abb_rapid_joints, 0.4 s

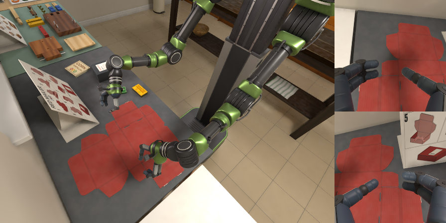R joints 12 27 76 52 -78 70, 756 -247 142, 60 6 -80, -5 -99 -12, 45, tips 0 -32 129, 12 30 130, -12 30 130. L joints 1 39 56 55 -77 60, 803 112 142, 56 -22 -80, -22 -97 11, 44, tips 0 31 130, 12 -30 131, -12 -30 131. Torso joints 688. Base. Camera 936 317 864, -46 -39 -80, -72 69 8
T_ROB_R: MoveAbsJ [11.6,27.0,76.1,52.0,-77.7,70.1], vmax, fine, tool0;
T_ROB_R: g_MoveTo 44.6;
T_ROB_R: Set_thumb [0.0,-31.5,129.2];
T_ROB_R: Set_index [11.5,30.2,130.3];
T_ROB_R: Set_middle [-11.5,30.2,130.3];
T_ROB_L: MoveAbsJ [0.8,39.1,55.7,54.7,-76.6,60.3], vmax, fine, tool0;
T_ROB_L: g_MoveTo 44.1;
T_ROB_L: Set_thumb [0.0,31.1,129.9];
T_ROB_L: Set_index [11.5,-30.1,130.8];
T_ROB_L: Set_middle [-11.5,-30.1,130.8];
Set_torso [688.4];
Set_base [0.0,0.0,0.0];

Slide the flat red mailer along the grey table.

T_ROB_R: MoveAbsJ [11.6,27.0,76.2,52.0,-77.7,70.2], vmax, fine, tool0;
T_ROB_R: g_MoveTo 45.2;
T_ROB_R: Set_thumb [0.0,-32.1,129.3];
T_ROB_R: Set_index [11.5,30.5,130.4];
T_ROB_R: Set_middle [-11.5,30.5,130.4];
T_ROB_L: MoveAbsJ [0.8,39.4,55.5,54.7,-76.7,60.3], vmax, fine, tool0;
T_ROB_L: g_MoveTo 44.5;
T_ROB_L: Set_thumb [0.0,31.3,130.0];
T_ROB_L: Set_index [11.5,-30.4,130.9];
T_ROB_L: Set_middle [-11.5,-30.4,130.9];
Set_torso [643.6];
